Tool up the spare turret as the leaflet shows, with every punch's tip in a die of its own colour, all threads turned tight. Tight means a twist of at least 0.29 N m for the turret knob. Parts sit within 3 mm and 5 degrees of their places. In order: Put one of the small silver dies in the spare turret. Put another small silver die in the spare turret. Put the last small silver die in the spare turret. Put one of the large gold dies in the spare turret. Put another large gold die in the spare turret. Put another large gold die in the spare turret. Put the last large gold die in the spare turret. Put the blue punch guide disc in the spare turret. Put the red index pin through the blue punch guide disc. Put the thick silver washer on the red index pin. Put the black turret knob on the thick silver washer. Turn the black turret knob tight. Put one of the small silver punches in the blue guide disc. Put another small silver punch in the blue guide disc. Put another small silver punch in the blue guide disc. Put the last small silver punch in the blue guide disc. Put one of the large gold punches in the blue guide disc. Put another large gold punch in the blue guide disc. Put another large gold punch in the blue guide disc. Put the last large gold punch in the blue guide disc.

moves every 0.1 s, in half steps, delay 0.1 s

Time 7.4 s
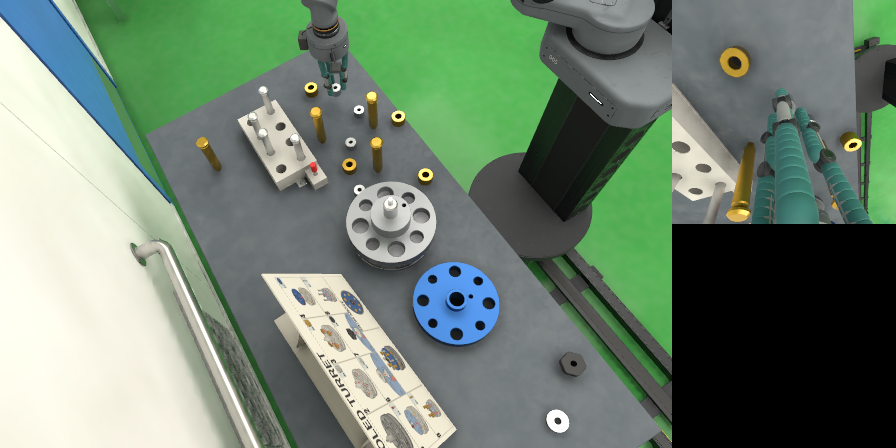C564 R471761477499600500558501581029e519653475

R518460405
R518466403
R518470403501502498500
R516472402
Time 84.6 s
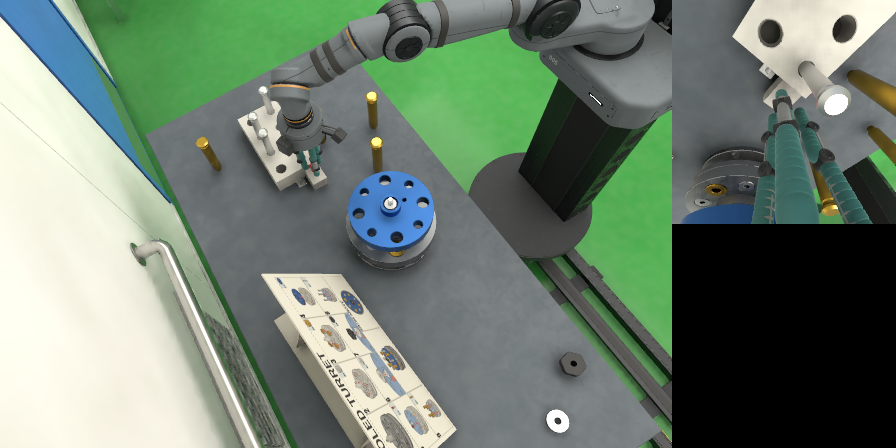C564 R457761415500600500459500591027e512672430

hold
hold
hold
hold
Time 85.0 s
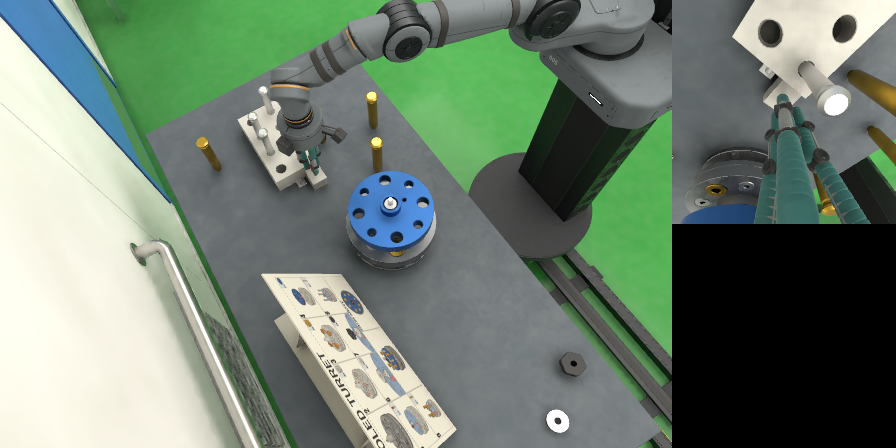C564 R457761415500600500459500591015e512672430

hold
hold
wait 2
R500476500
R503450499
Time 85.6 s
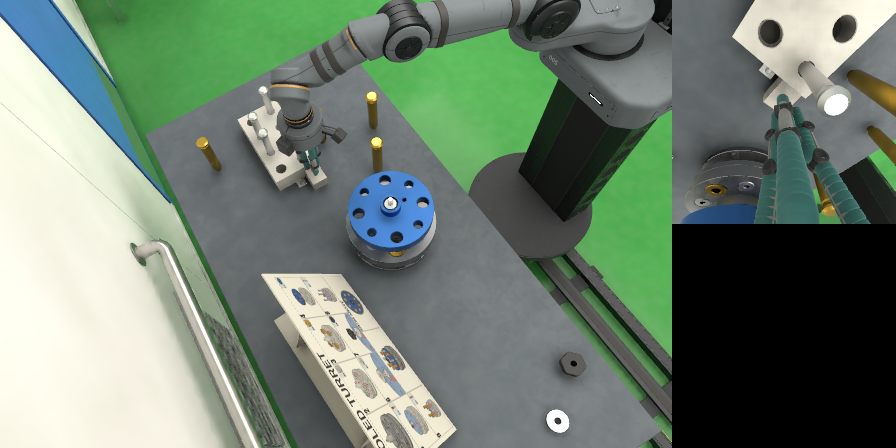C564 R457761415500600500459500591015e512672430

R510424495500504500500
R522414486500510500500
R541412474501516498500
R557420462501516498500e542414489
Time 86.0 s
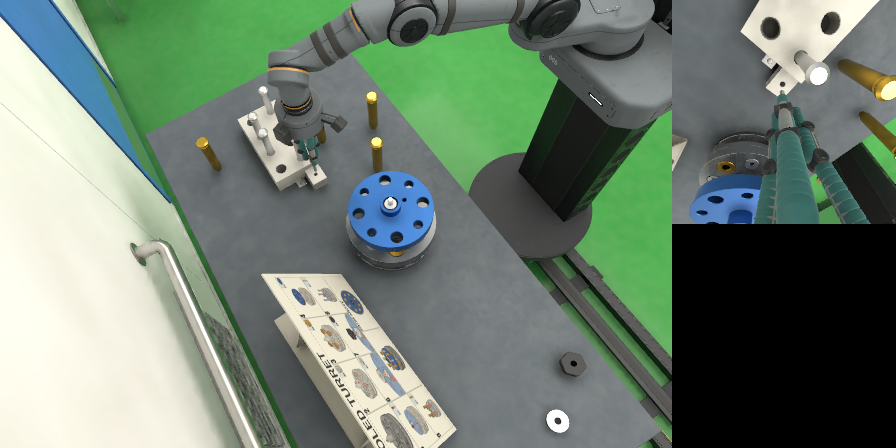C564 R459747414499600500462500592015e515660430

R570430454501516498500e551418488
R580440451501516498500
R584450446501516498500
R585458442501516496500
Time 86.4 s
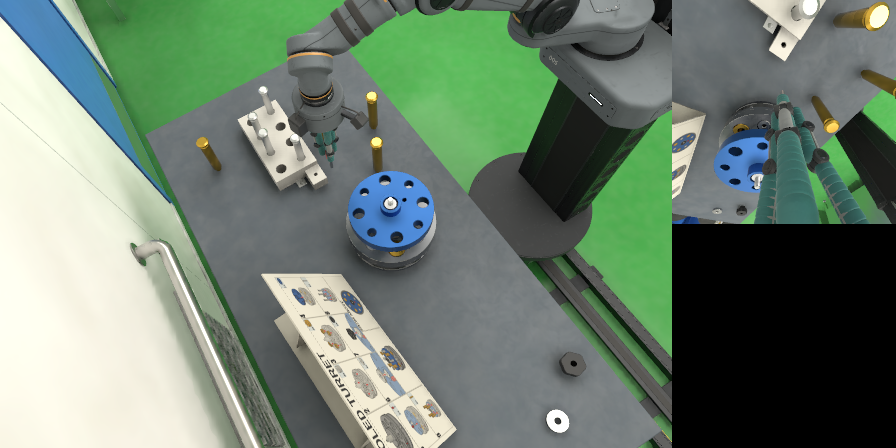C564 R473731405499600500473500596015e526641428

R586462440499516496500
R588464441499516497500
R589466442501516498500
R589474442501516498500
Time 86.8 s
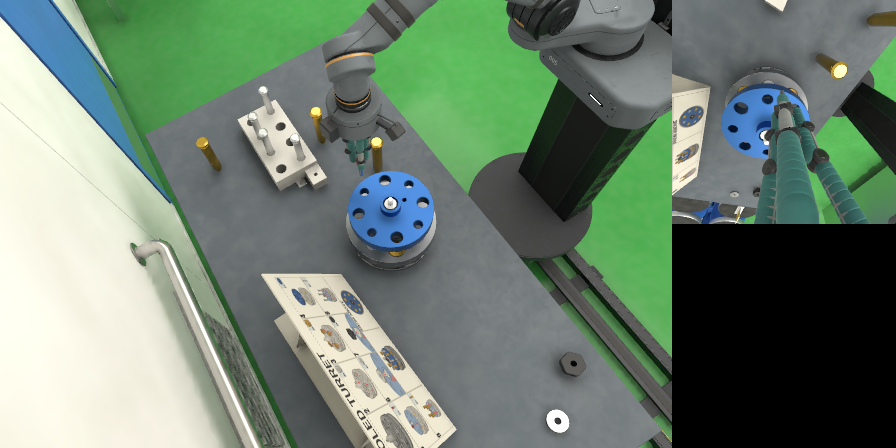C564 R491723392499600499485500599015e539629423

R582492443501514498500
R569510452501512498500
R546528469501510498500
R524536485499508497500
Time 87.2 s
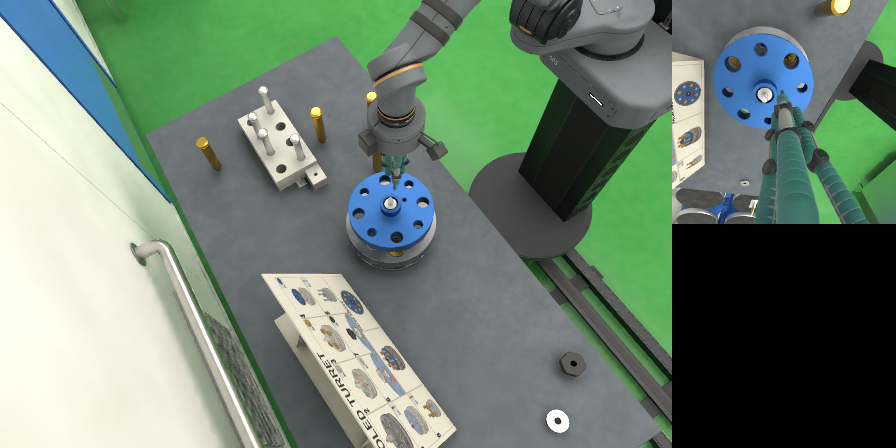C564 R507720382499600500494500600015e549624417

R508524494
R501508498500502500500
hold
hold
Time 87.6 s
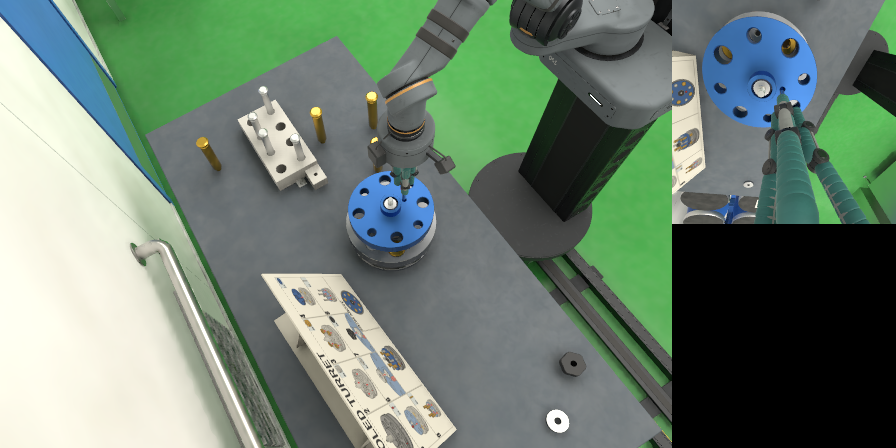C564 R512726379500600500499500600015e549625415

R502502501
R503508503
R501512503
R500516500
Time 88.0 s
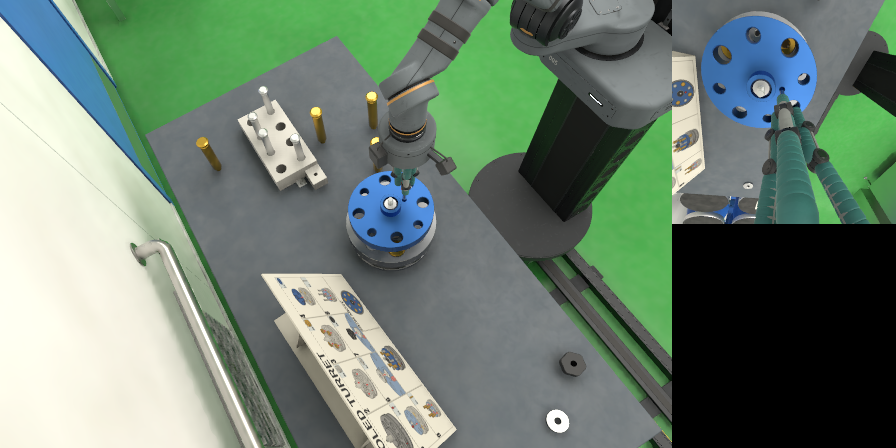C564 R512726379500600500499500600015e549625415

R500520500
R500524500
R500526500
R500530500
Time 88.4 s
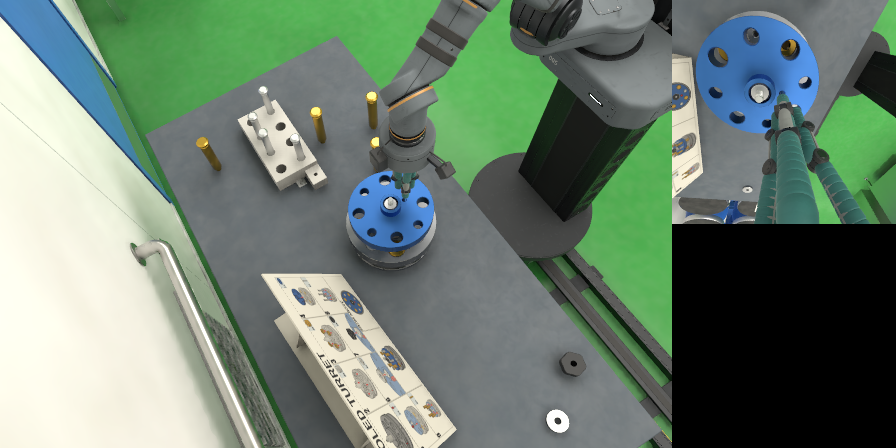C564 R512730379500600501499499600015e548626414

R502528501
R502526501
R502522501498500499500
R500516500
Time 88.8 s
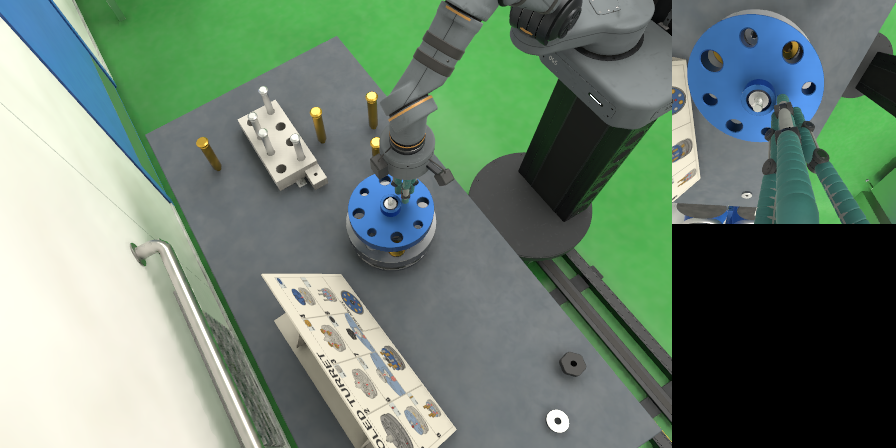C564 R512737379500600500499500600015e546628412

R500508500
hold
hold
hold
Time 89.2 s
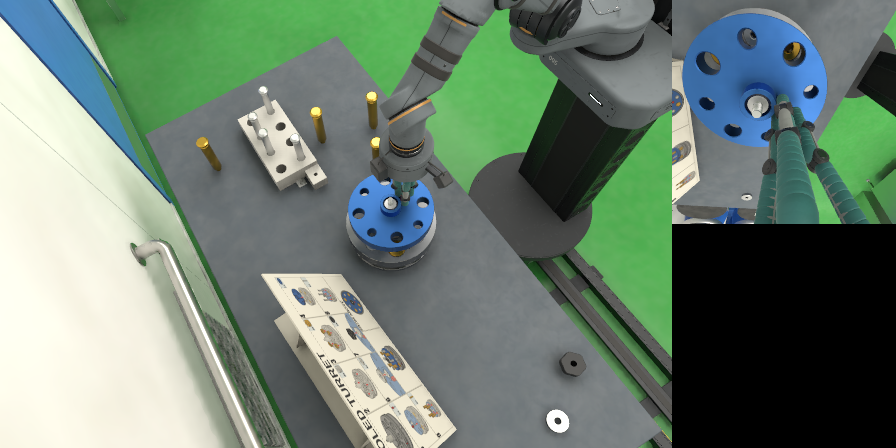C564 R512739379500600500500500600015e545629412

R502500501500500500510
R502500501500500500507
hold
hold
R498490499
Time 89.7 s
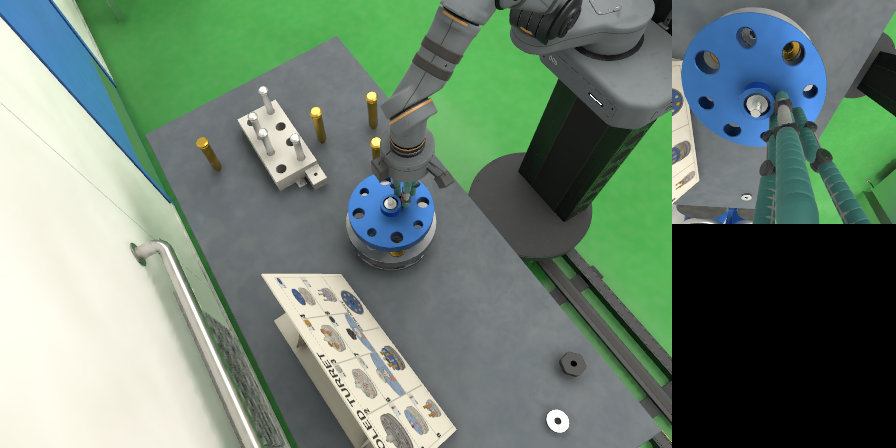C564 R513739379500600500499500600022e546629412

R498472499
R504456493500500500540
R512448483500500500540
R523454463500498500540
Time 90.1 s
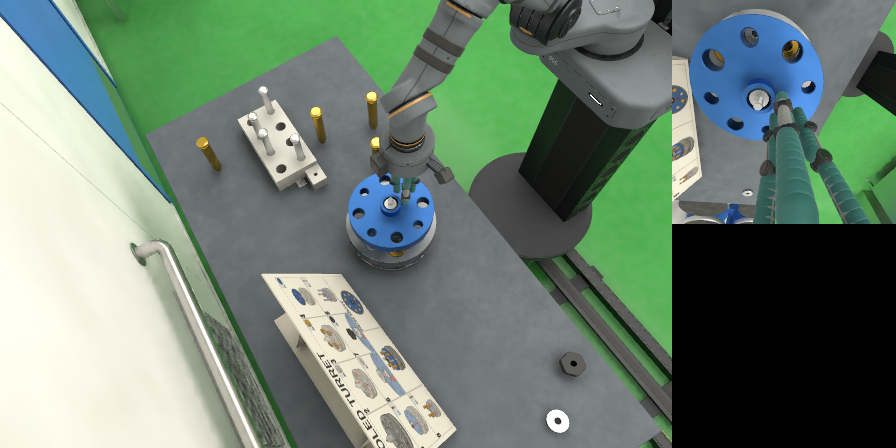C564 R512735379500600500500500600022e547627413

R534464442502498501537
R542478432
R541488436
R531500451501498498500
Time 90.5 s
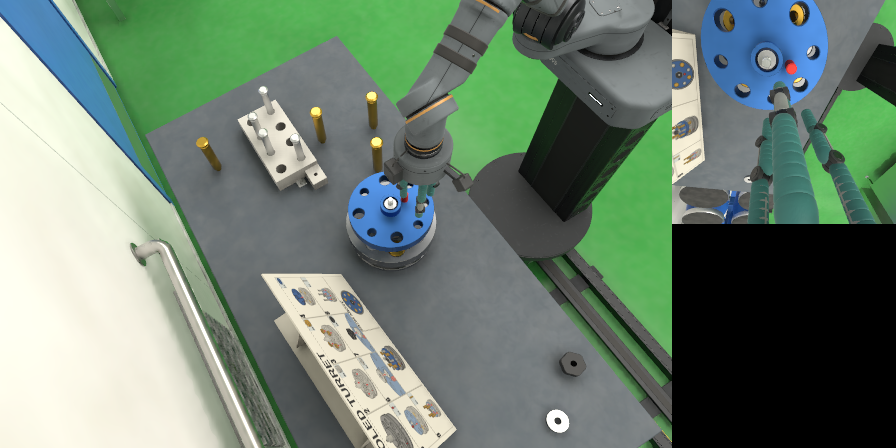C564 R519725368499600500499500600052e553625408

R522508465
R511510479
R506506489
hold
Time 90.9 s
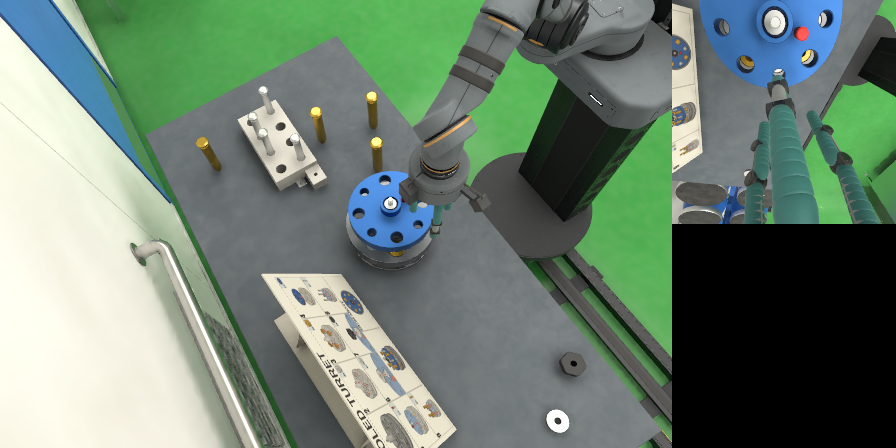C564 R525726360500600501498499600064e555626402

hold
hold
B500504500
B500515500
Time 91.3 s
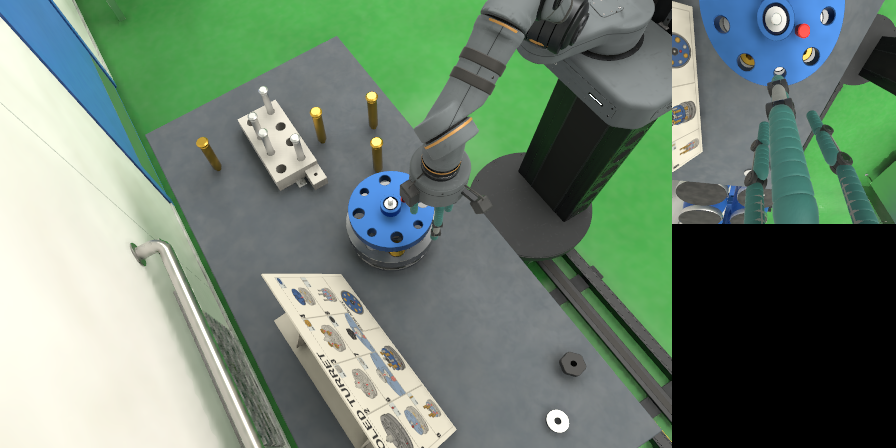C564 R525726359500600500498500600064e555626402

B500530500
B500544501
R504502493 B499553501
B499557501
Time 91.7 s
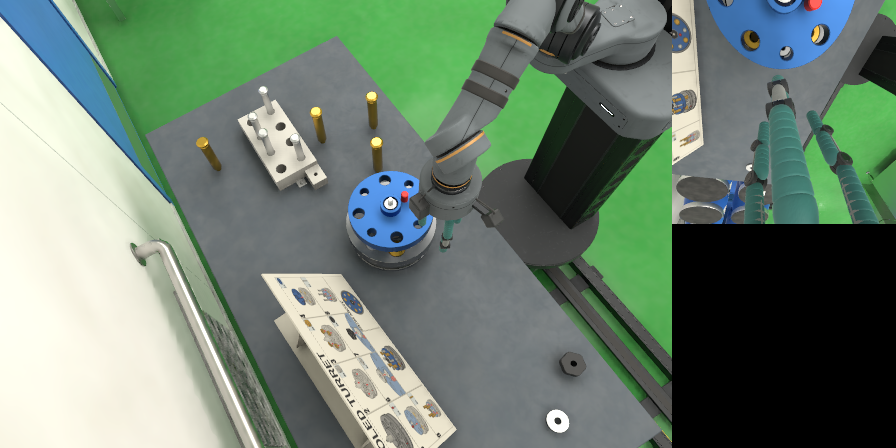C564 R530726350501600500498500600064e561626392

B500554501
B500547501
B500535500
B500520500
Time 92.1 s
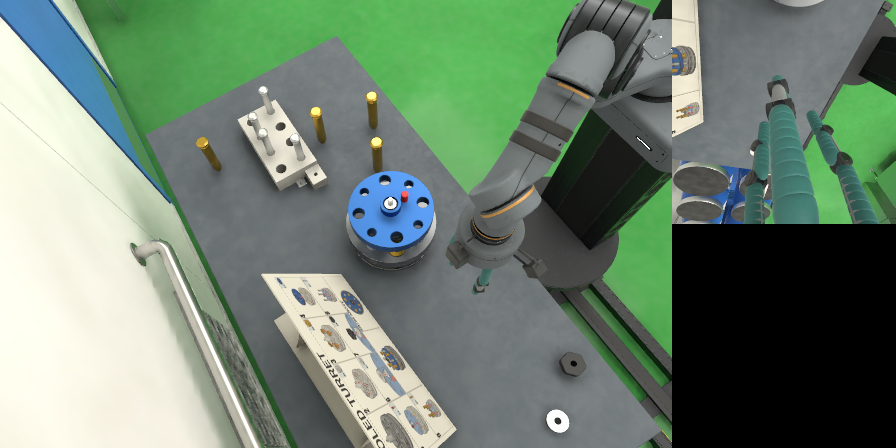C564 R543727329500600500497500600064e573626372

hold
hold
hold
hold
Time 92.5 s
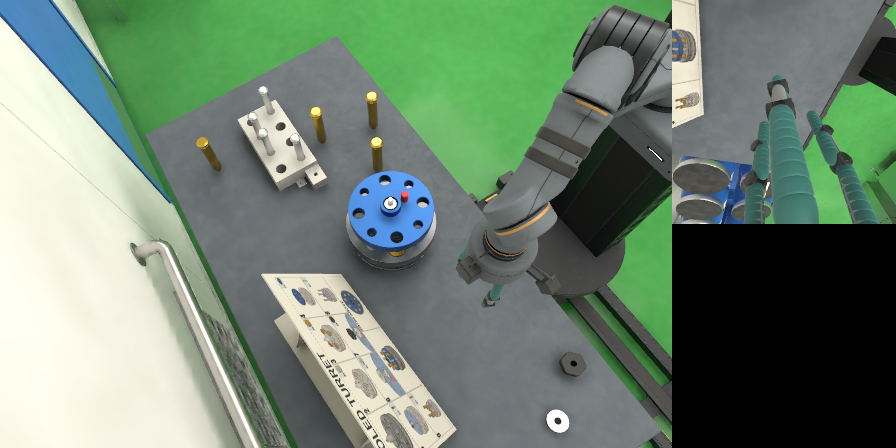C564 R545727325500600500497500600064e575626367

hold
hold
hold
R510504484
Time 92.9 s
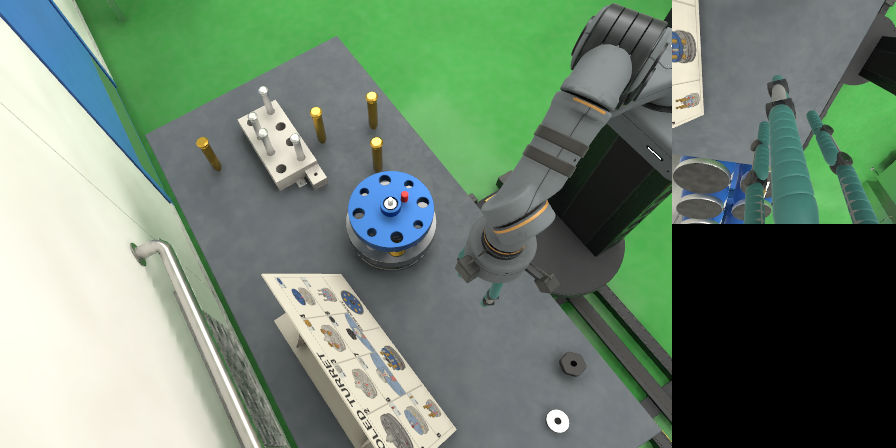C564 R545727325500600500497500600064e575626367

R523510464
R536522445500498500500
R541534436
R543542430500498500500
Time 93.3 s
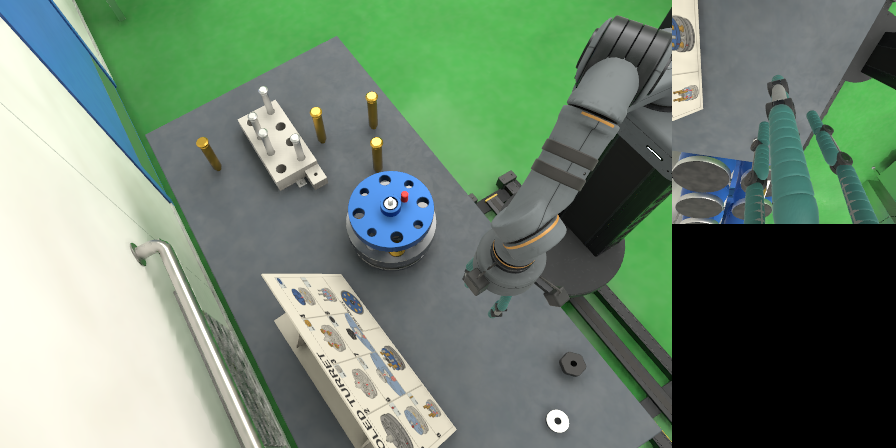C564 R549729318501600500497500600064e577629362

R546546427
R547548423499498502500
R547548423
R546548427497498501500
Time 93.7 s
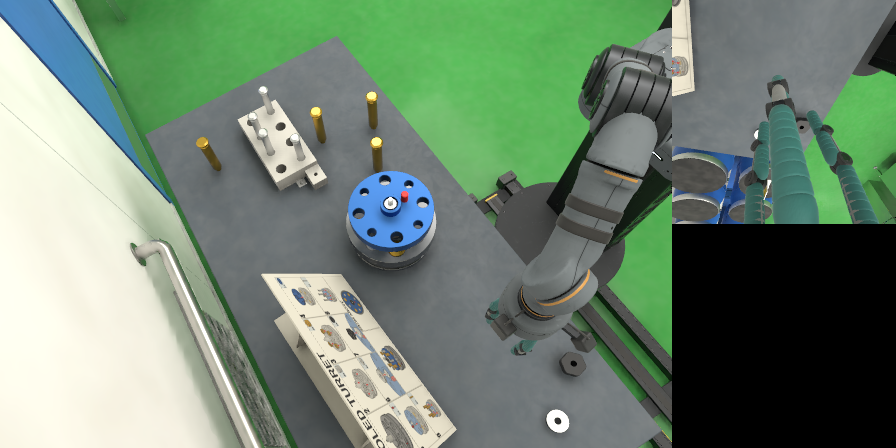C564 R558737305501600501496499600064e581637348

R546550429
R544550426498498499500
R546552427
R546554429497498501500
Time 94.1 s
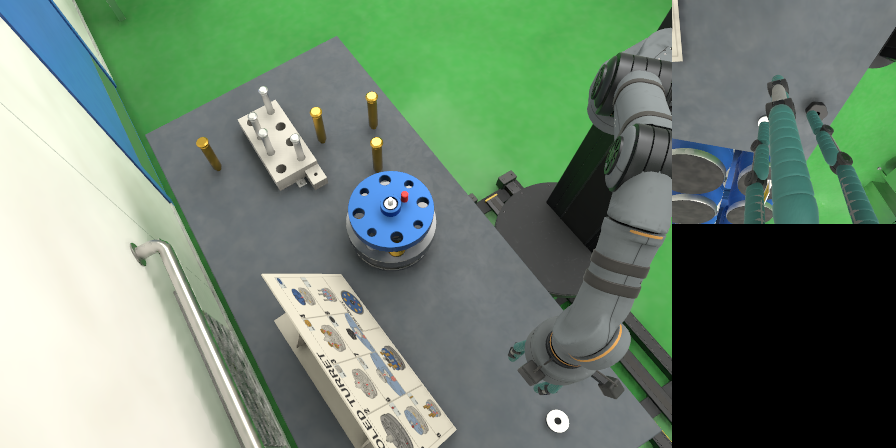C564 R570749287501600501494499600064e587648334

R543556430497496501500
R539554437
R532554443
R522548459
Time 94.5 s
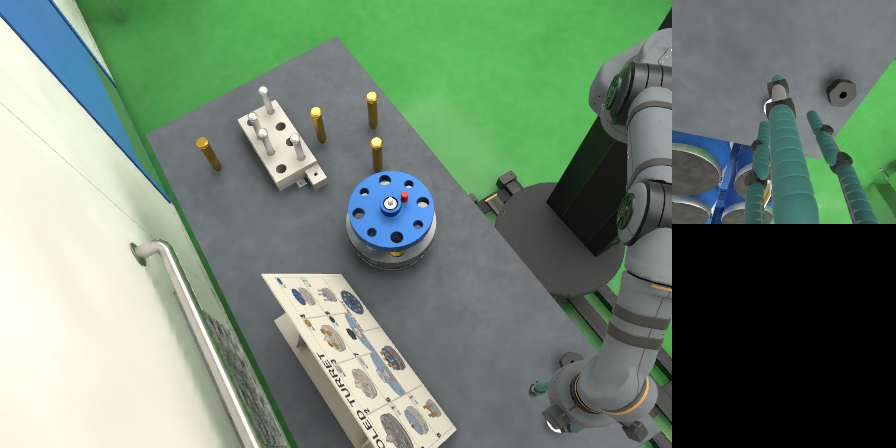C564 R578760274501600501493499600064e594663323

R513538475
R504520489
hold
hold
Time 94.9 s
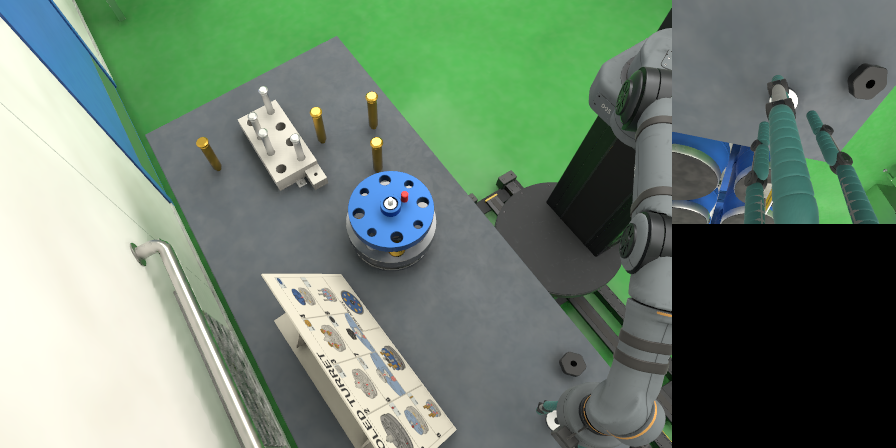C564 R583769266501600501493499600064e597673318

hold
R502512501
R504526501499498502491
R502532501
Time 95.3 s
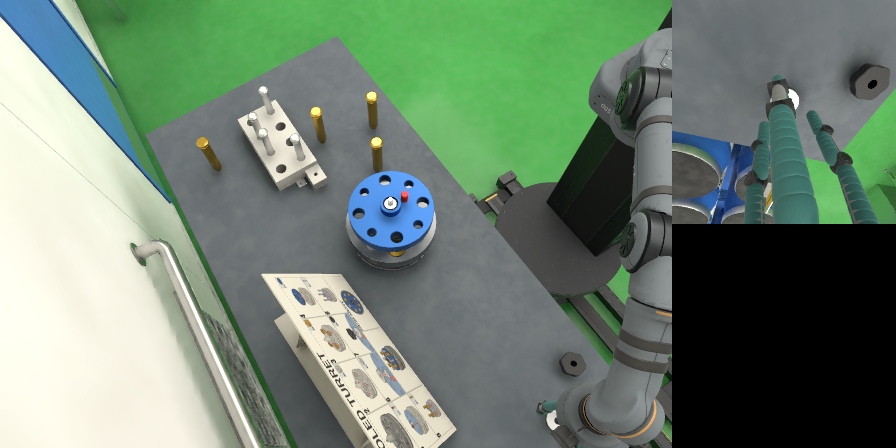C564 R583769266500600500493500600064e597673318

R501528498
R500516500
R500504500498500499500
hold
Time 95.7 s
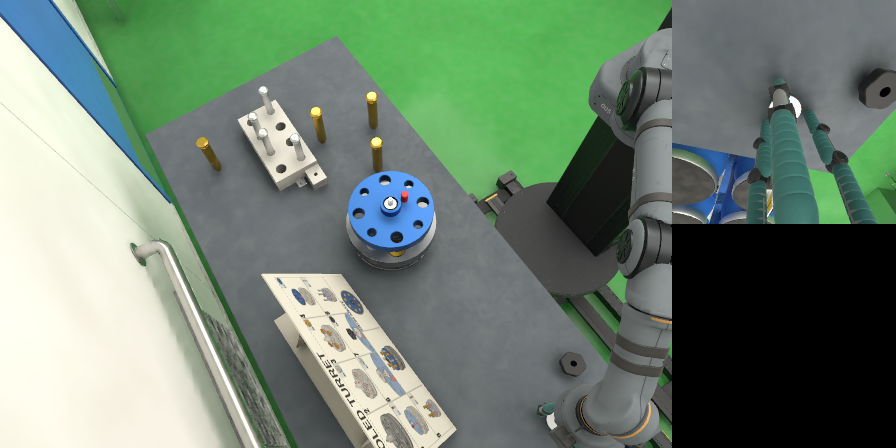C564 R584776266500600500492500600055e598677318

R498500499500500500479
hold
hold
hold
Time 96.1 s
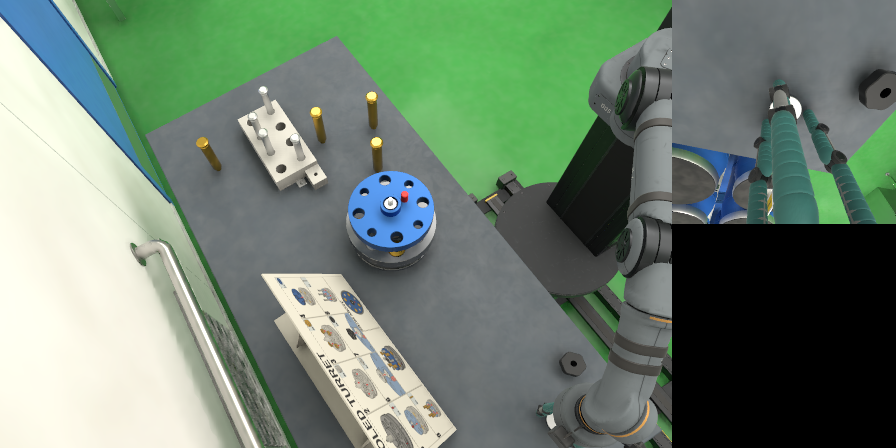C564 R583776266500600500492500600053e597677318

hold
hold
hold
hold
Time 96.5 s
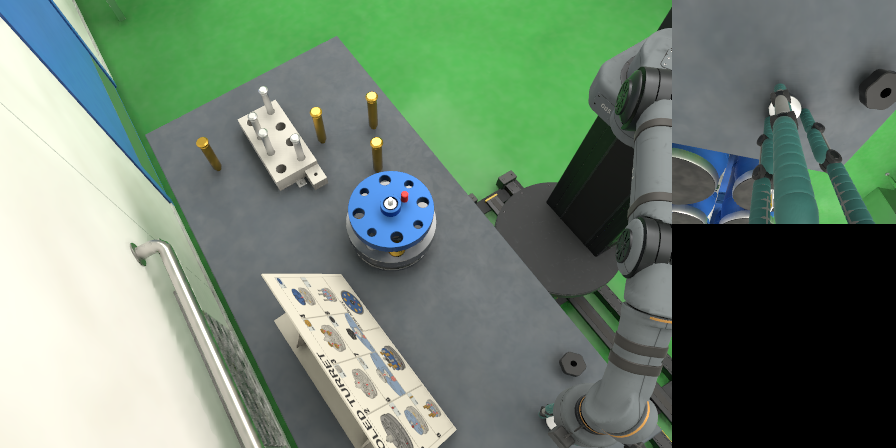C564 R583776266500600500492500600042e597677318

R496478505500498500500
R491458514500496500500
R475448536500492500500
R458448560501488498500
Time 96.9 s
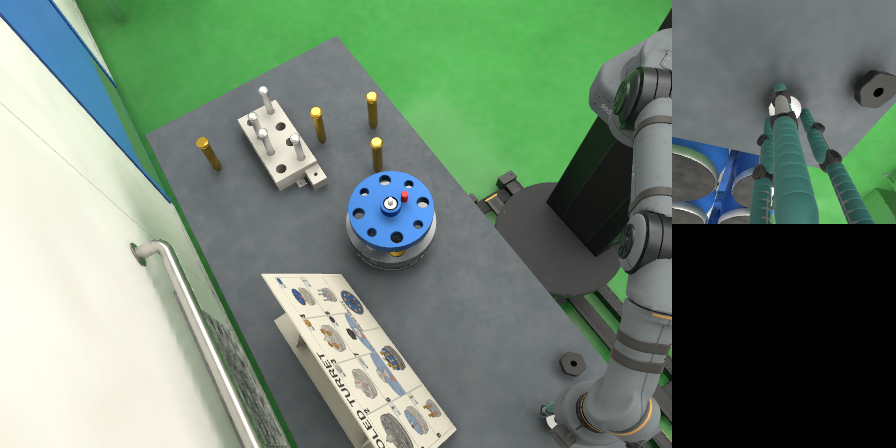C564 R582772267499600500490500600042e597672319

R447450575501486498500
R443456580501486498500
R442460582503486499500
R442462582503484499500
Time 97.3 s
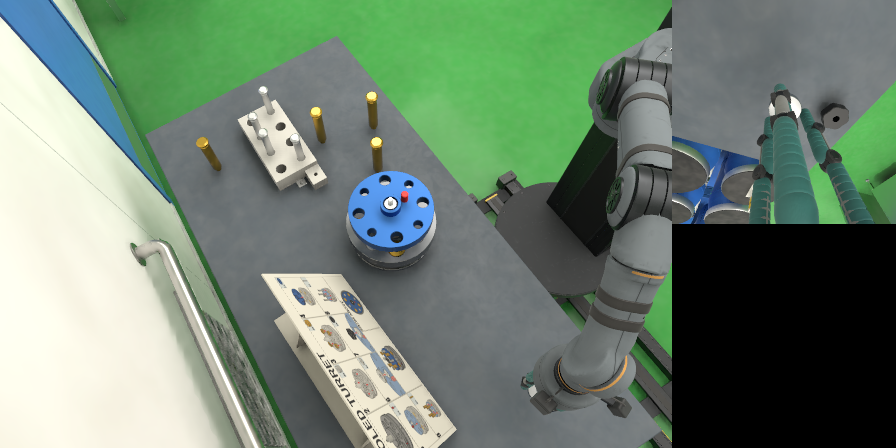C564 R574762280499600499482501598042e588656330

R442464582503484499500
R442466584503486499500
R440466583503486499500
R440468583502484501500e462470567
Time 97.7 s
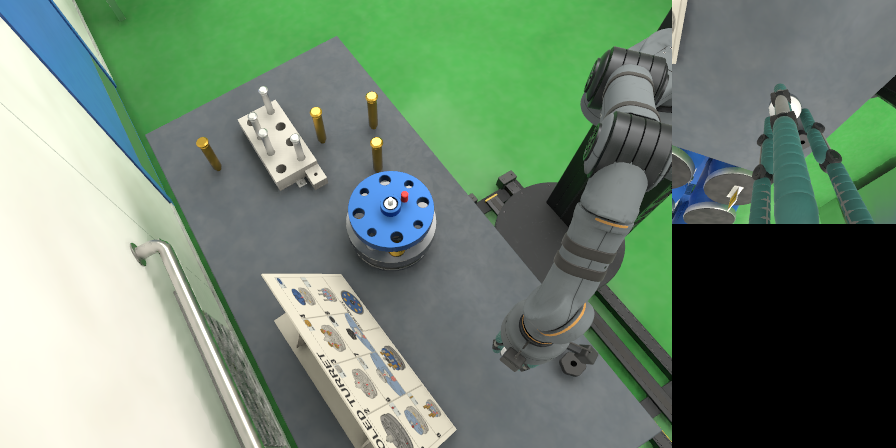C564 R561754297500600499471501596042e579645343

R440468583502484501500
R440466583503486499500
R440466583501486498500
R440468581500486500500
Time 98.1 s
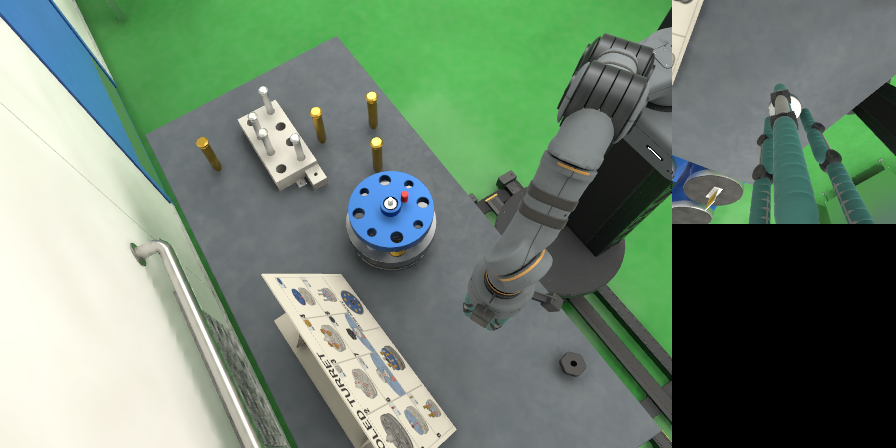C564 R546746317500600499459501591042e571638358

R442466584502486501500
R442466584503486499500
R440468581502486501500
R439468580500484500500
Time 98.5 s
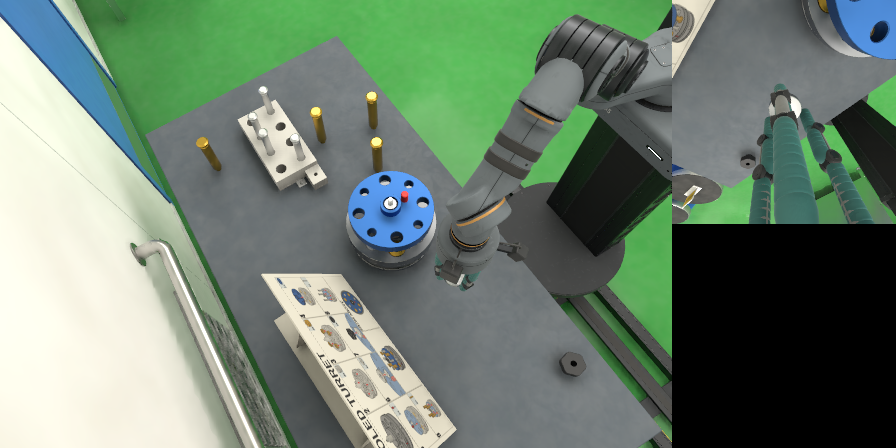C564 R533739335500600499449501586042e566632372

R440468583500484500500
R440468583502486501500
R440470583502486501500
R440474581500486500500
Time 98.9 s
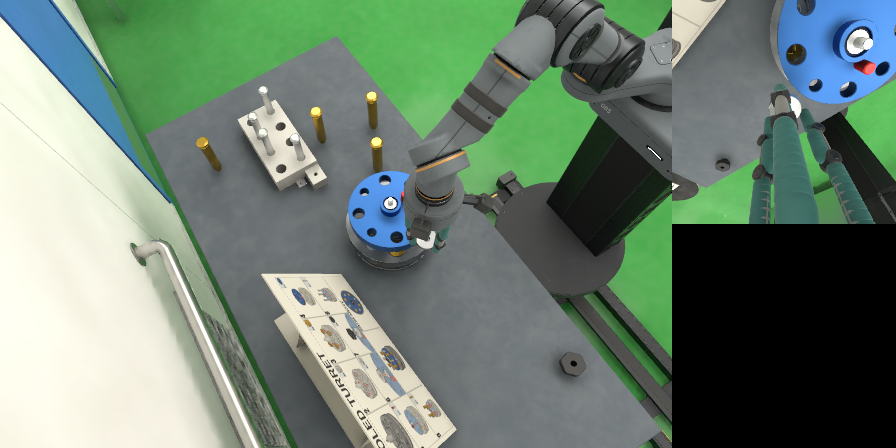C564 R520732353500600499439500579042e561629385

R443480580500486500500
R447486575502488501500
R460500556502490501500
R475512536502492501500
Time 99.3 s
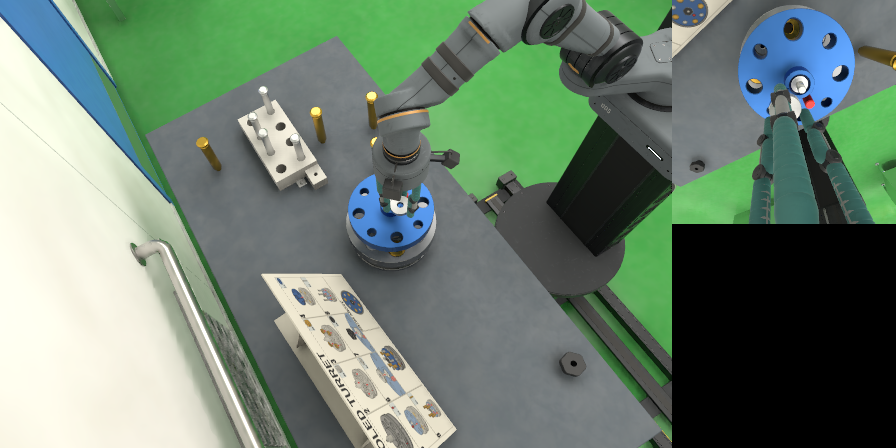C564 R508728370500600499431501573042e555630395

R488512515
hold
hold
hold
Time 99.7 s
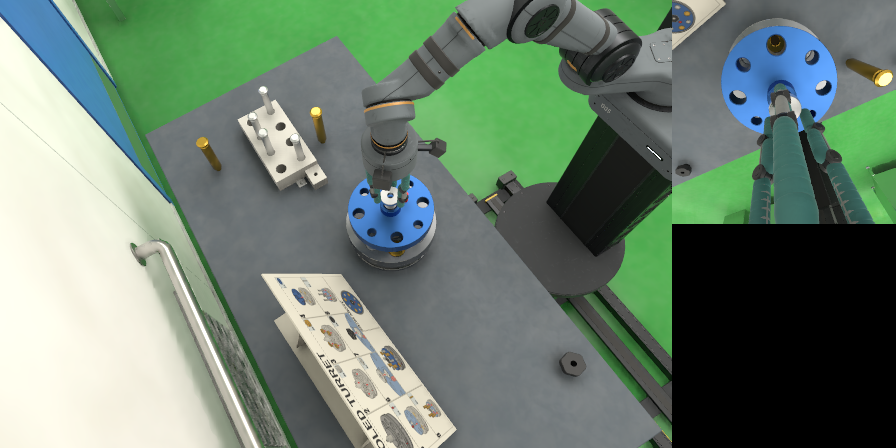C564 R504729375500600500429500570042e553632398

R501502498
R499506497
R499510497
R501512498
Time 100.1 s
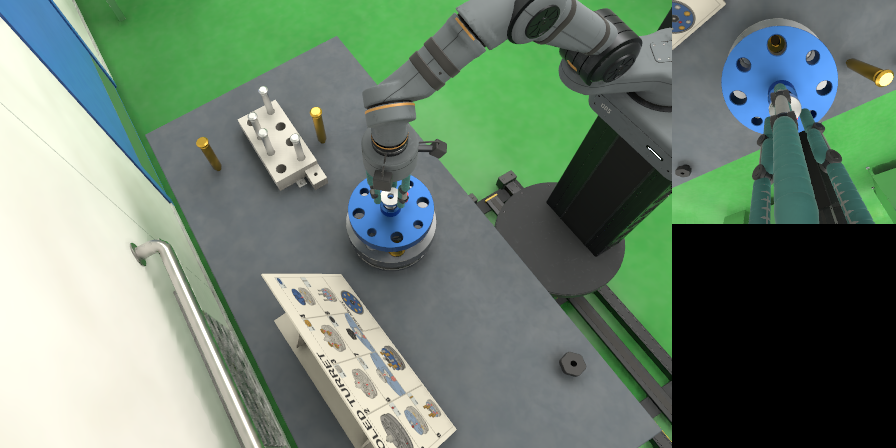C564 R504730374500600500429500570042e553632397

R503516499
R500518500
R500518500
R500516500
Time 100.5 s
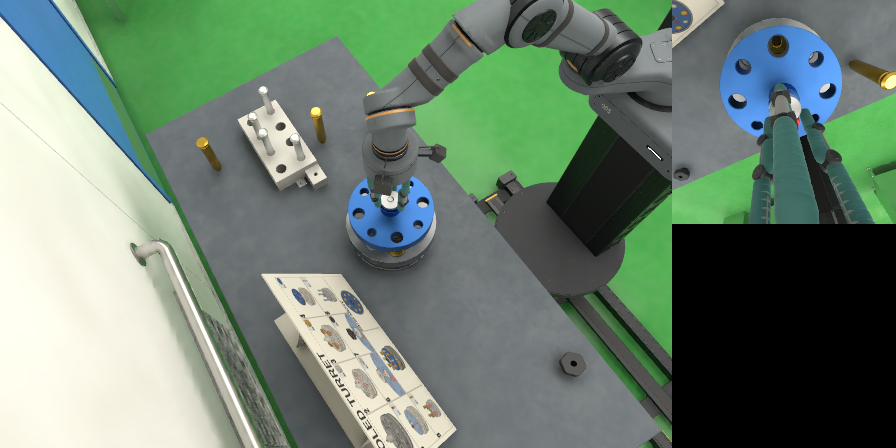C564 R504733374500600500429500570042e552633397

hold
hold
hold
R500500500500500500510
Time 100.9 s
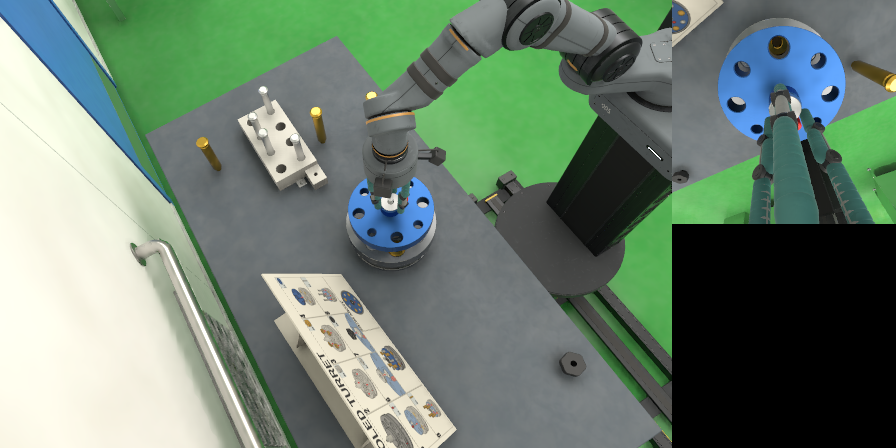C564 R504736374500600500429500570042e551634396

R500500500500500500508
hold
hold
R500498500
R503482497
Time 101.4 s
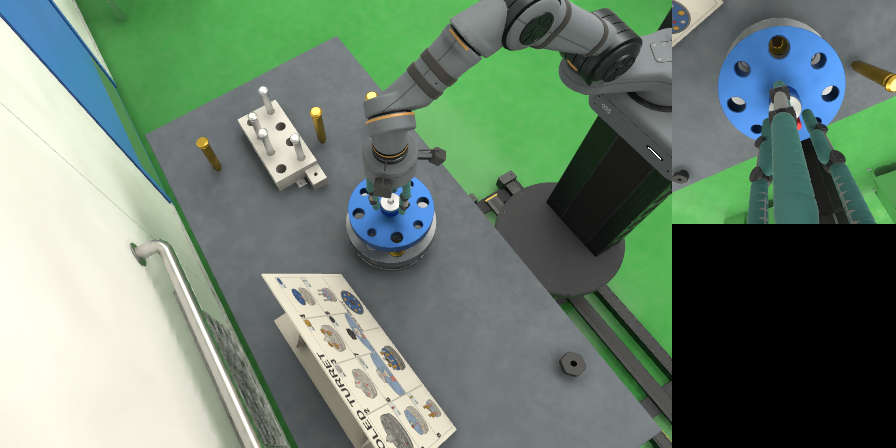C564 R504736374500600500429500570050e551634396

R512462489500500500520
R531452472
R549452456
R560454442
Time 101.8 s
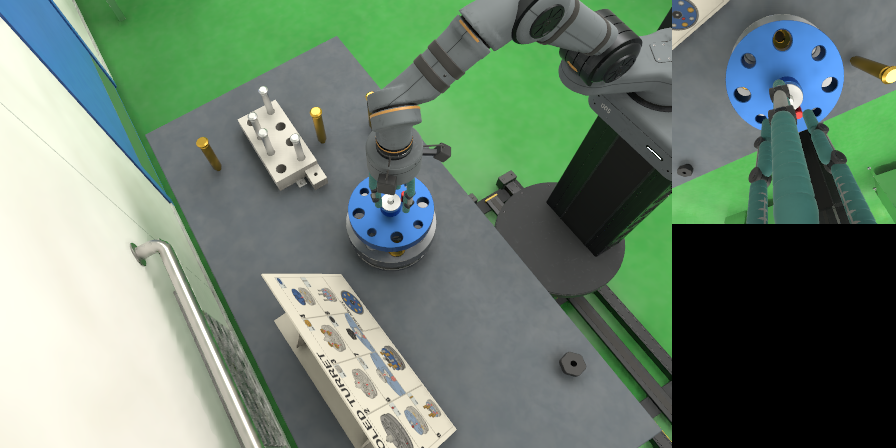C564 R506730373500600500429500570052e555630396

R566458438
R568462439
R569466439
R561472445
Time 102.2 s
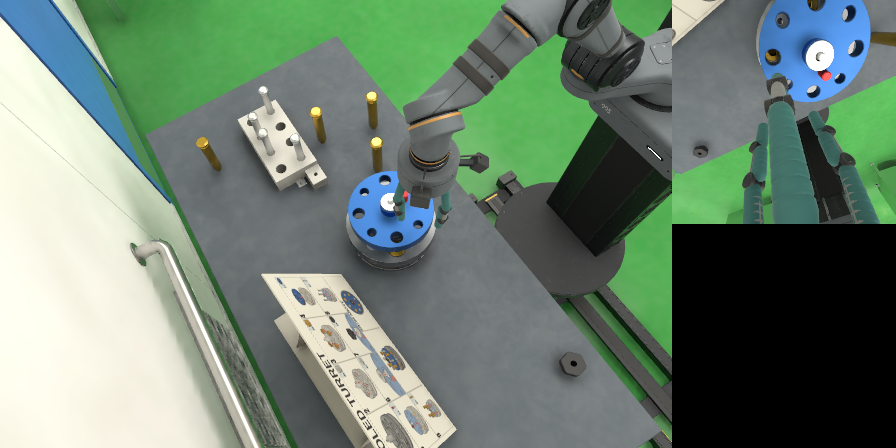C564 R521720359499600500429499570070e566623391

R555476449
R559474446
R565472440
R567474440
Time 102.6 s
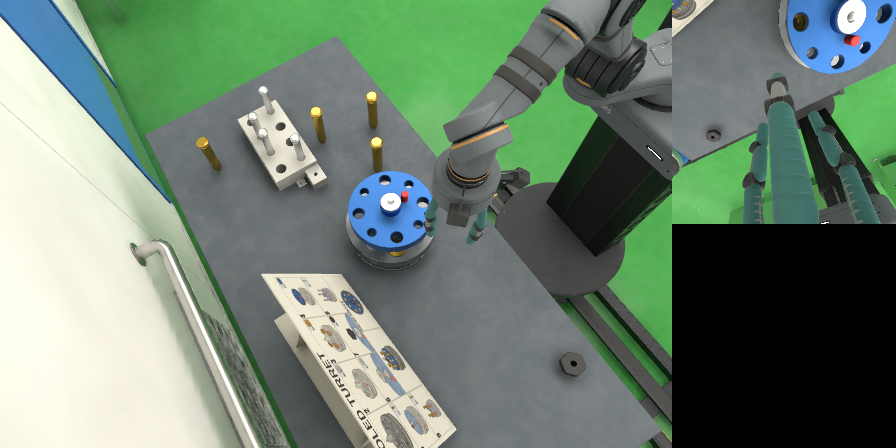C564 R534714347499600500429500570070e574620386

R561480445
R547490457
R532500469
R516502484
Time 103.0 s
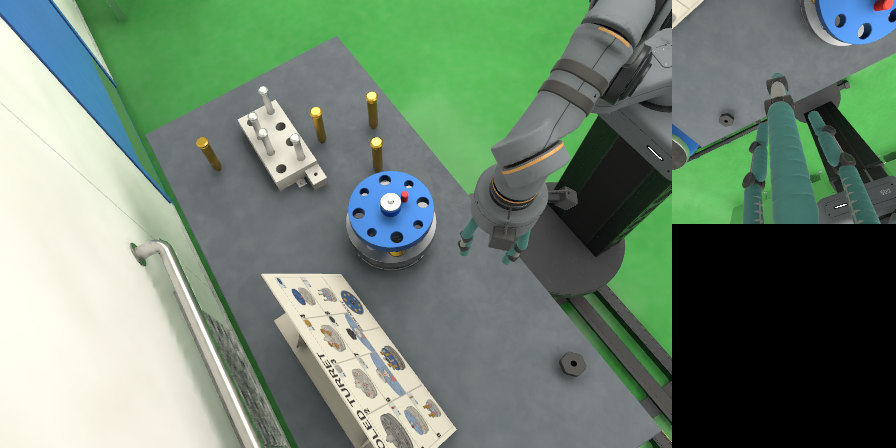C564 R546709337499600500429499570070e581618380

R506502496
R500500500
hold
hold
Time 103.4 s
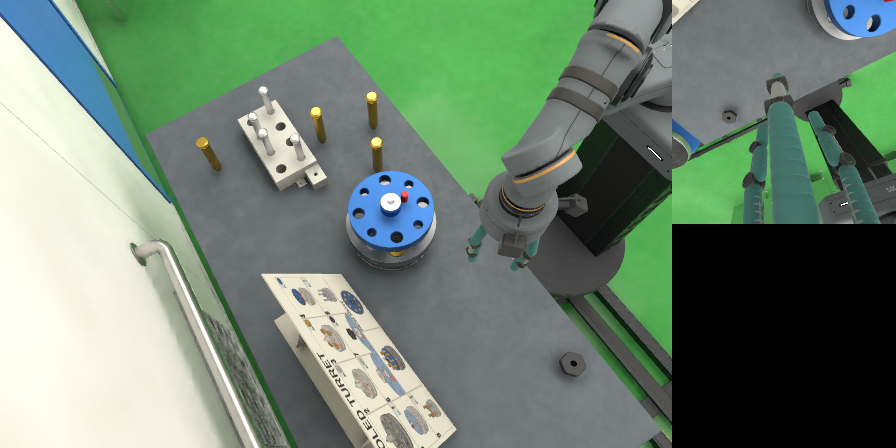C564 R549710334500600500429500570070e582618379

R500502500
Re492492504
Re491482501
Re492474497
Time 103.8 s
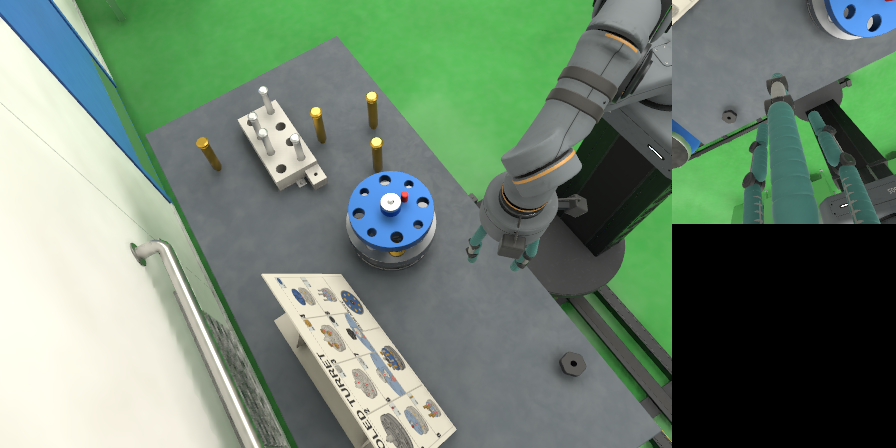C564 R549710334500600500429500570070e581617379

Re494472494
Re494472494
Re494474494
Re494478494
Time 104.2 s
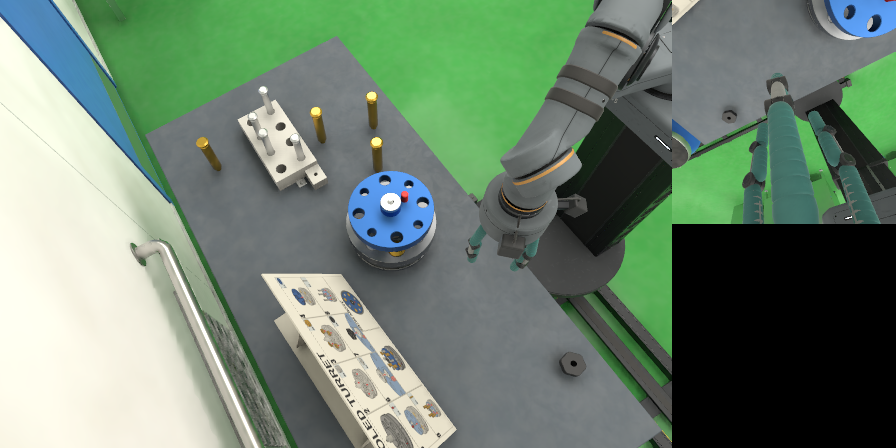C564 R549710334500600500429500570070e580612378

R500498500e497482497
Re498488499
hold
R499500502
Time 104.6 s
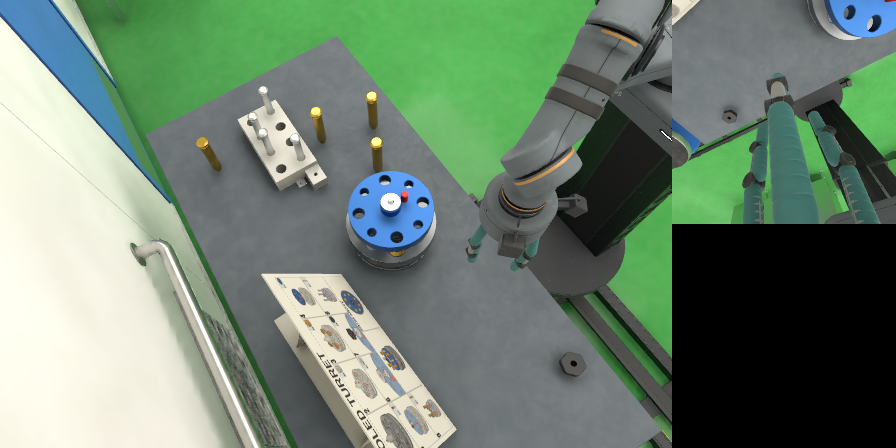C564 R549710333500600500429500570070e579608376

hold
hold
hold
R515508488
R530518474
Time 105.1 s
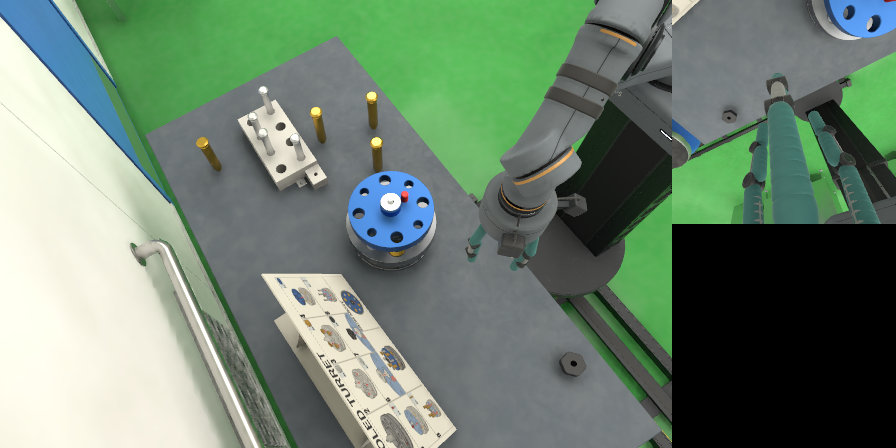C564 R549710334500600500429500570070e578608376

R544536458500498500500
R553550450500496500500
R558560448
R558562448497498501500
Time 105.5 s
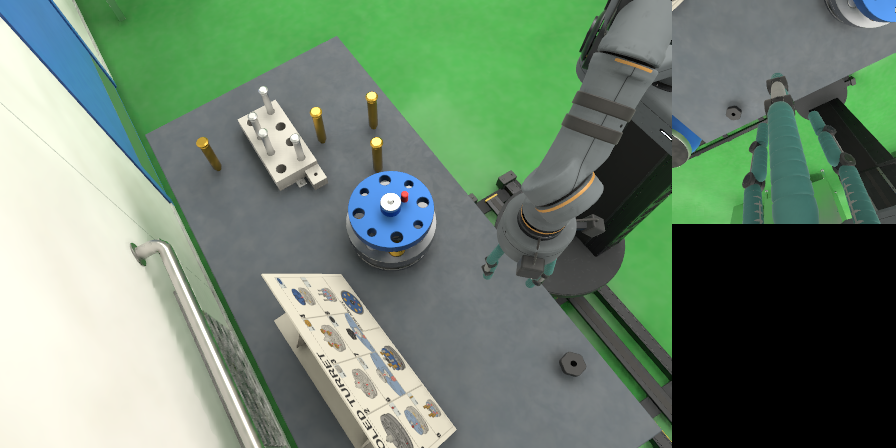C564 R558717326500600500428500569070e581611369

R555558451497498501500
R550554454498496499500
R549554456
R550558454498498499500
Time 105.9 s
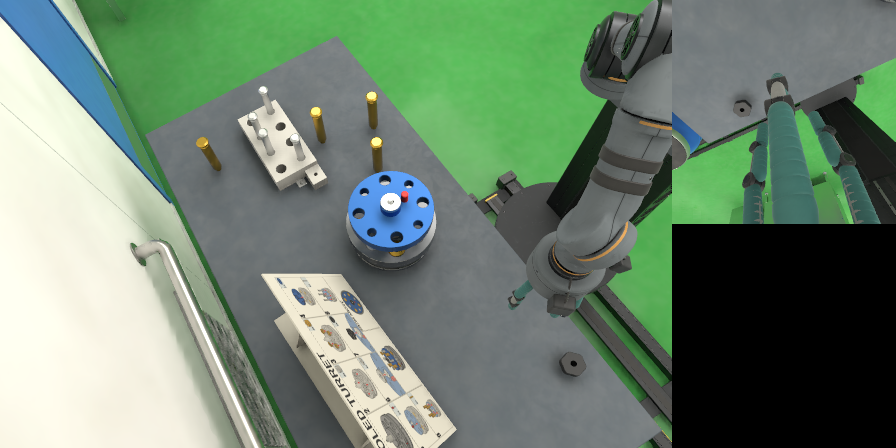C564 R570730316500600500427500568070e585617356

R553562450
R557566450497496501500
R558568448
R555570449498498499500
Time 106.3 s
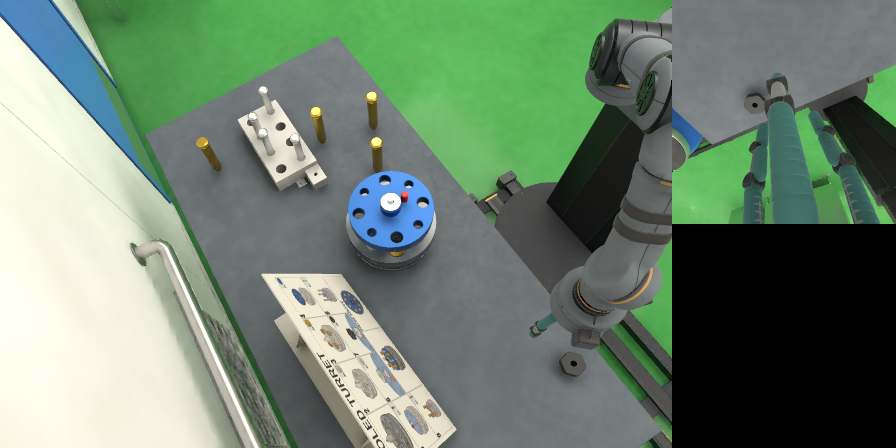C564 R579741307500600500426500567070e590626344

R549570456498498499500
R541568461498496499500
R529556472
R518542483
